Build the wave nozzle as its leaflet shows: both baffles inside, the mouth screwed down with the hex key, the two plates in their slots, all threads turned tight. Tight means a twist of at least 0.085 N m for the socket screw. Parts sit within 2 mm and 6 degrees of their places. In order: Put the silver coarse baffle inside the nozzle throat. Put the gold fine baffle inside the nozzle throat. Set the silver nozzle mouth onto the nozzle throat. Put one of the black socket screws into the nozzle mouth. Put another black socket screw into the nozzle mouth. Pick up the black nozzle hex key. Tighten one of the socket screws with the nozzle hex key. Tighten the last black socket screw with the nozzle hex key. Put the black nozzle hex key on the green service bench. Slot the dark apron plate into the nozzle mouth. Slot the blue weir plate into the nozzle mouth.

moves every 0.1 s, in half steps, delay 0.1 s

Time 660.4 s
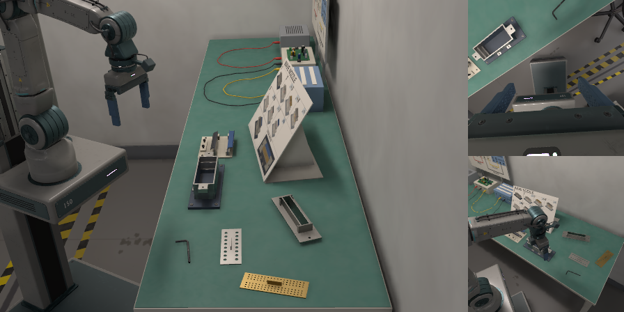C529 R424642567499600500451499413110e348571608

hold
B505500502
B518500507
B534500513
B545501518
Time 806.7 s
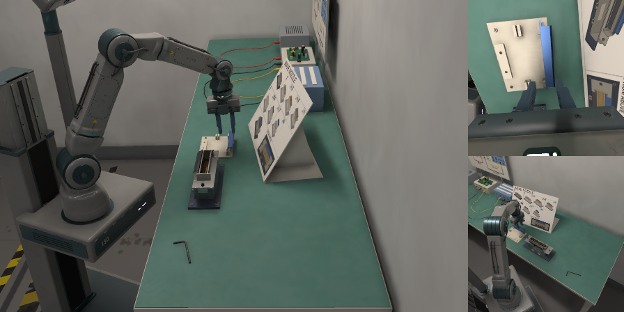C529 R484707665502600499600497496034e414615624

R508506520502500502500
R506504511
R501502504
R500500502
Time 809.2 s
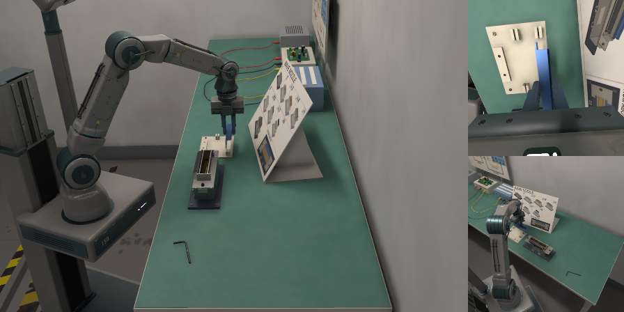C529 R483703658501600499600499496020e410611617

R482450395495498503500
R481460388495498503500
R479474384496500501500
R480486382496500501500
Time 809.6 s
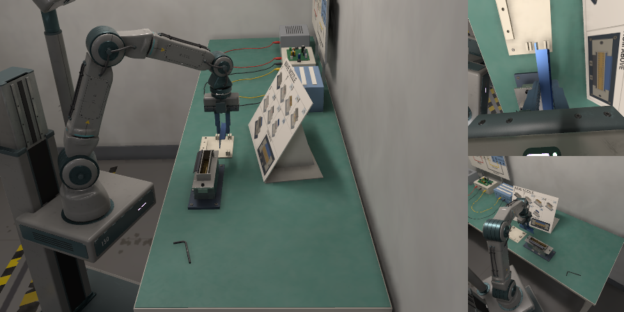C529 R479693634499600496600501497020e400606607

R479494384496500501500
R479496388496500501500
R483496409
R488498435496500499500
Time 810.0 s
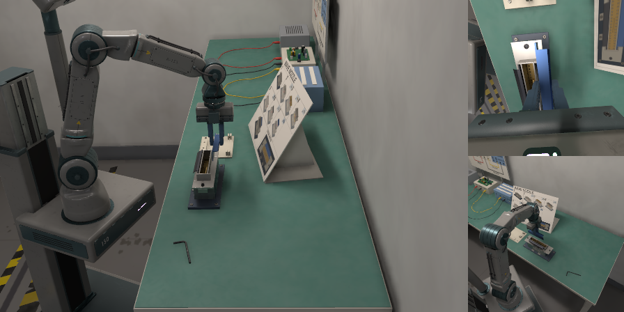C529 R475692610499600494600501497020e393603601

R495504462
R497506483
R499506496
hold
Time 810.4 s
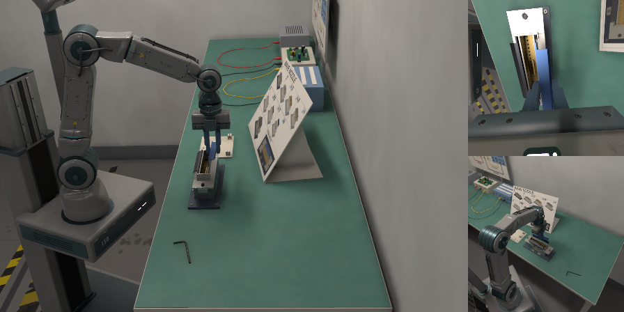C529 R473692603499600492600501497020e392603600

R500500500
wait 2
R500502500
R500506500
R500510500
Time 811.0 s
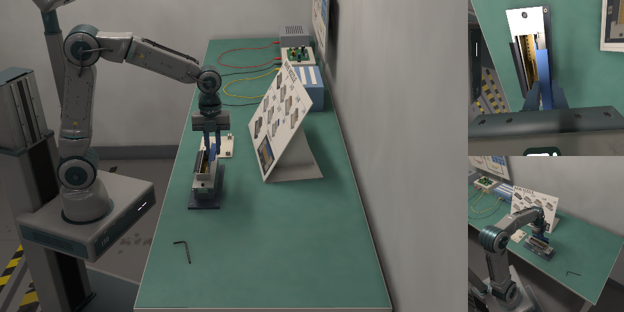C529 R473693603499600492600501497020e392603601

R500512500
R498510500
R494506501
R491504502
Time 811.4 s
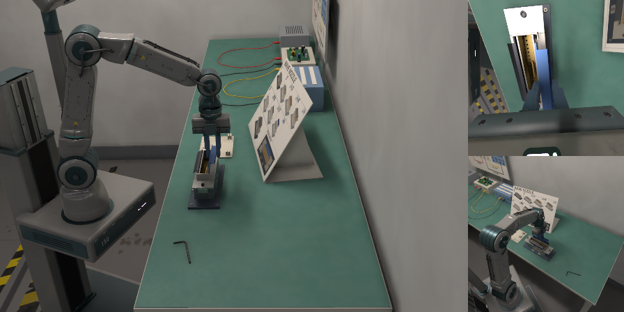C529 R473696603499600492600501497020e392603601

R495502505
R498500510
R500500512502500502500
R500500510
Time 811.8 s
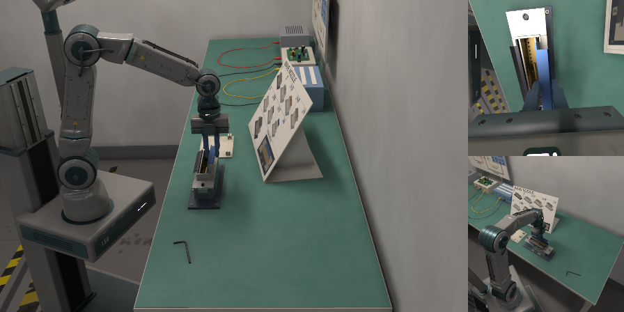C529 R472696605499600493600501497019e392603601

R500500510
hold
R499500504
R500502502504500499500
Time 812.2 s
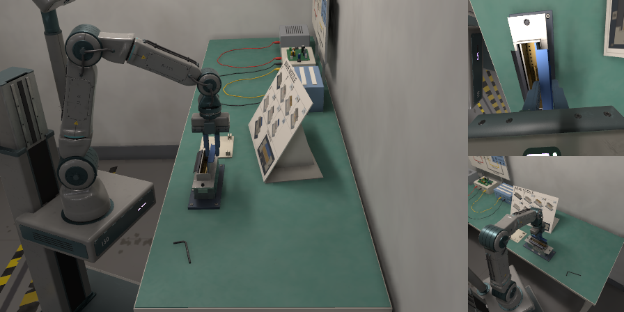C529 R473696606498600493600501497019e393603601

R500506502
R500508502506502501500
R500508500506502501500
R500510500506500499500
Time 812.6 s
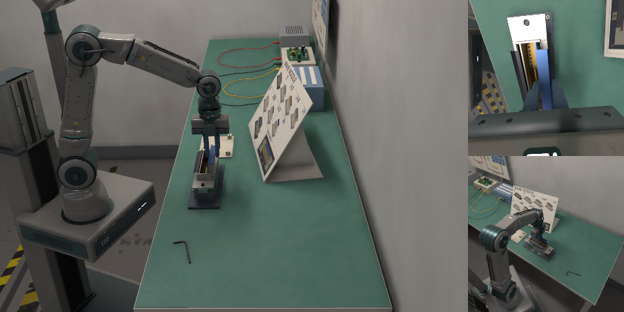C529 R473697605498600496600502496019e393603601

R500510500504500499500
R500510500504500501500
R500512498
R500512500
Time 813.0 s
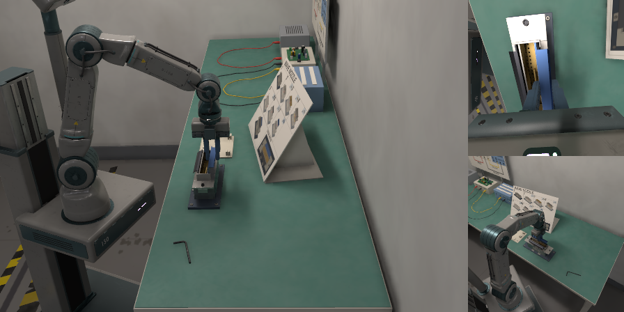C529 R473700605498600499600502496019e394604600

R500508500
R500504500
R500502500
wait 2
R500502500500500498511
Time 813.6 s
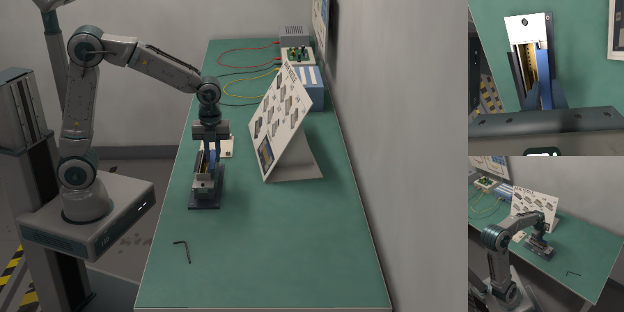C529 R473701605498600499600502496019e395604600

hold
hold
hold
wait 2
R500476498
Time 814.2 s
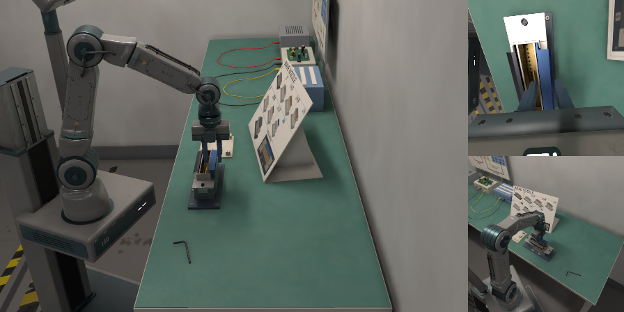C529 R473701605499600500600501496030e394604600

R501452496
R499428484
R499420473502500500530
R499430473
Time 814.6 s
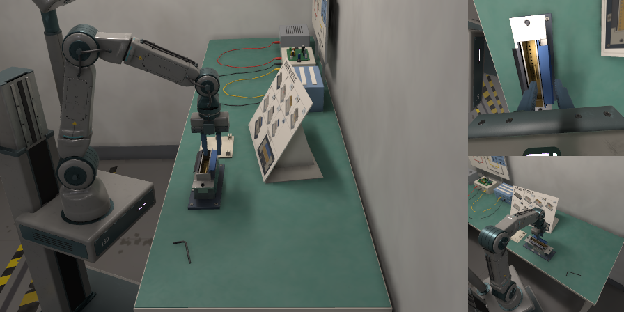C529 R473690603500600500600500496033e389603599

R500454480500500500500
R500474488
R499486494
hold
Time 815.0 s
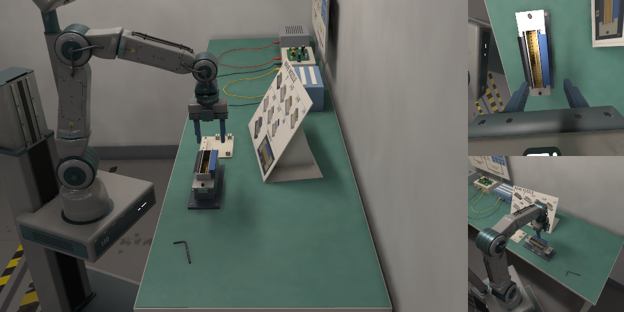C529 R473680599500600500600500496060e387602598

R500498498
hold
hold
hold
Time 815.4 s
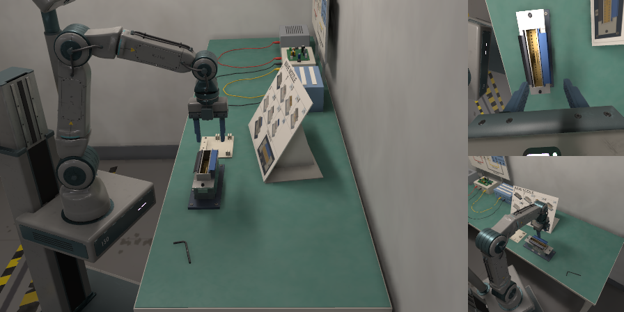C529 R473680599500600500600500496060e387602598

hold
hold
hold
hold
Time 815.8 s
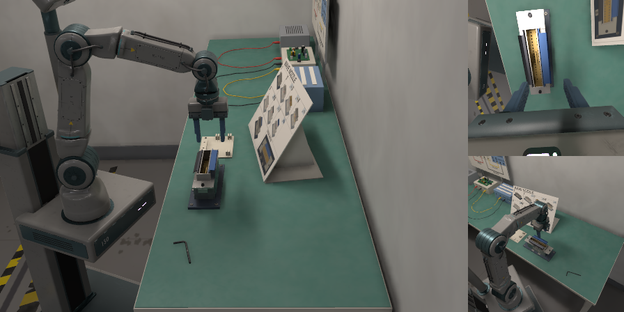C529 R473680599500600500600500496060e387602598

hold
hold
hold
hold
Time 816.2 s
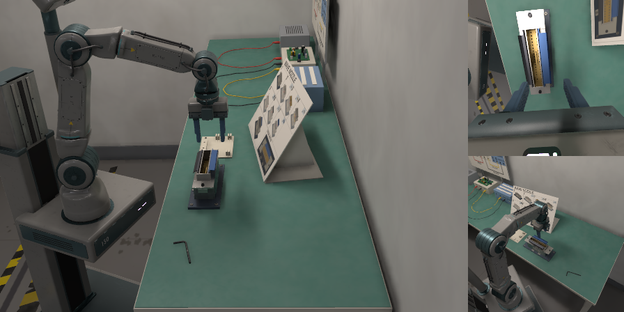C529 R473680599500600500600500496060e387602598

done
